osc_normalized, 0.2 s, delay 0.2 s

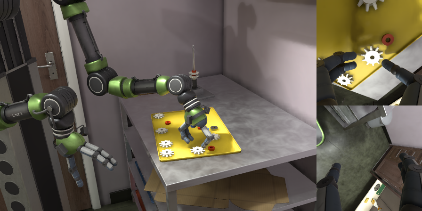R 304 -239 904, 57 -5 -82, 82 -7 57, 126, tips 0 -75 146, 12 74 147, -12 74 147. L 565 80 830, 0 0 -100, 83 -55 0, 50, tips 0 34 131, 12 -33 132, -12 -33 132. Base. Camera 699 -939 1435, -24 89 -39, 97 22 -7

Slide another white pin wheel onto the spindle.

[0.000, 0.000, 0.000, 0.000, 0.000, 0.000, -1.00, 0.000, 0.000, 0.000, 0.000, 0.000, 0.000, 0.000, 0.000, 0.000, 0.018, -0.007, -0.024, 0.000, 0.000, 0.000, 0.20, 0.000, 0.000, 0.000, 0.000, 0.000, 0.000, 0.000, 0.000, 0.000, 0.000, 0.000, 0.000]
